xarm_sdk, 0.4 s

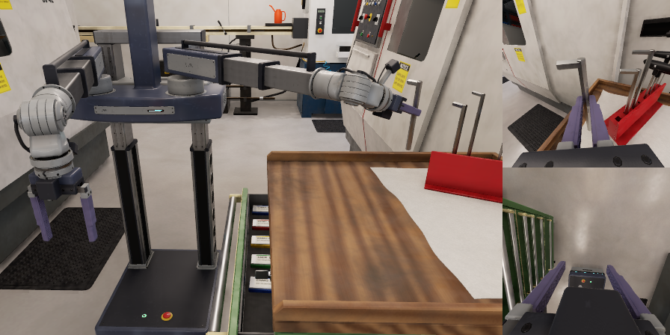R 785 67 1061, 0 0 -100, 0 -100 0, 80. L 420 850 1217, -50 80 -34, 85 53 0, 11. Camera 1397 443 1472, -92 -2 -40, -2 100 0
right.set_servo_cartesian([784.7, 66.7, 1060.5, 179.9, 0.1, 0.0])
right.set_gripper_position(850)
left.set_servo_cartesian([419.5, 849.9, 1216.8, 179.9, -70.1, 122.1])
left.set_gripper_position(121)

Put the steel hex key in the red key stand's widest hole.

right.set_servo_cartesian([784.8, 66.8, 1060.1, 179.9, 0.0, 0.0])
left.set_servo_cartesian([438.2, 865.6, 1226.4, 156.3, -70.8, 144.5])
left.set_gripper_position(0)
